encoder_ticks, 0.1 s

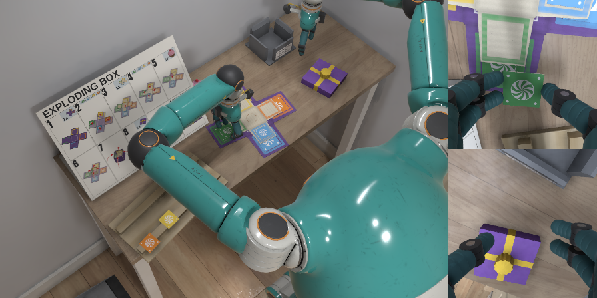R joints 132 68 -119 76 119 -72 78, 600 -321 887, -1 -1 -100, 59 -80 0, 57, tips 0 -38 145, 12 37 146, -12 37 146. L joints 112 47 -81 100 -89 83 -102, 493 50 836, 2 1 -100, -100 0 -2, 38, tips 0 28 145, 12 -27 147, -12 -27 147. Torso joints 388. Base. Camera -162 503 2021, 43 -29 -85, -56 -83 0
3555,2818,693,2909,3403,1226,2935,57,0,-38,145,12,37,146,-12,37,146,3324,2583,1125,3186,1038,2993,883,38,0,28,145,12,-27,147,-12,-27,147,388,0,0,2048

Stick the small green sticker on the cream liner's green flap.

3562,2822,694,2911,3402,1223,2936,58,0,-38,145,12,37,146,-12,37,146,3344,2528,1107,3116,1041,2978,851,34,0,26,146,12,-25,147,-12,-26,146,386,0,0,2048
